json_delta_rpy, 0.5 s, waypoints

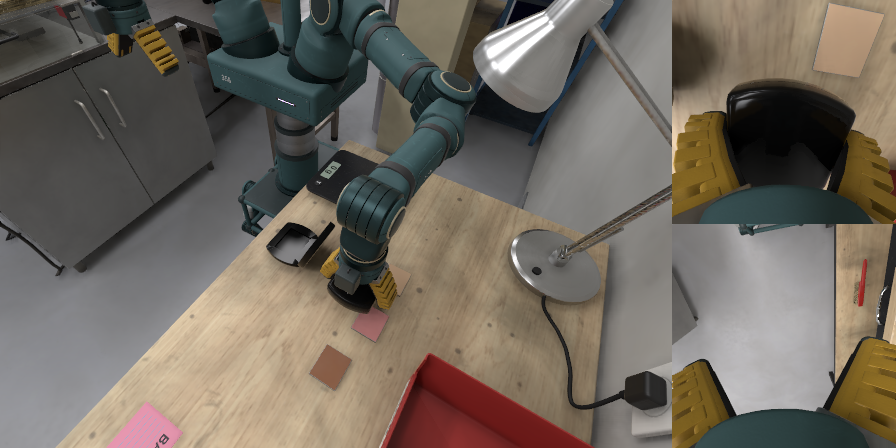R 465 6 254, 0 0 -100, 0 100 0, 87. L 555 523 56, 1 0 -100, 0 100 0, 75. Camera 810 615 560, -54 -30 -79, -52 85 3

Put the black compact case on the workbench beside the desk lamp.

{"right": {"position": {"x": -0.2, "y": 0.1, "z": 0.1}}, "left": {"position": {"x": -181.3, "y": 35.0, "z": -4.6}, "rotation": {"roll": -0.3, "pitch": 0.3, "yaw": 0.1}, "grip": 0.59}}
